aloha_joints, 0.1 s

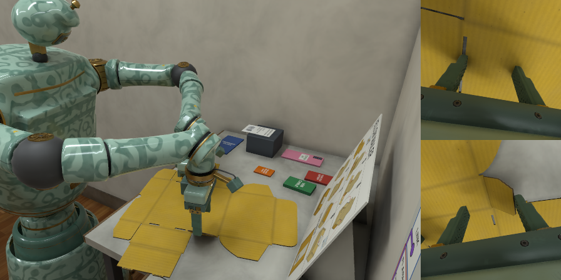R joints 106 19 -98 68 126 -97 75, 623 -106 842, -1 7 -100, 5 -100 -7, 71. L joints 107 20 -106 92 118 -89 101, 529 68 795, 0 0 -100, 6 -100 0, 70. Torso joints 199. Base. Camera 814 -658 1335, -27 86 -43, 95 30 1
[1.865, 0.350, -1.852, 1.603, 2.055, -1.550, 1.760, 0.64, 1.857, 0.333, -1.711, 1.194, 2.207, -1.694, 1.310, 0.65, 0.199, 0.000, 0.000, 0.000]

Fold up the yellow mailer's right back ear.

[1.842, 0.348, -1.852, 1.588, 2.038, -1.534, 1.741, 0.64, 1.847, 0.306, -1.664, 1.173, 2.233, -1.661, 1.289, 0.64, 0.198, 0.000, 0.000, 0.000]
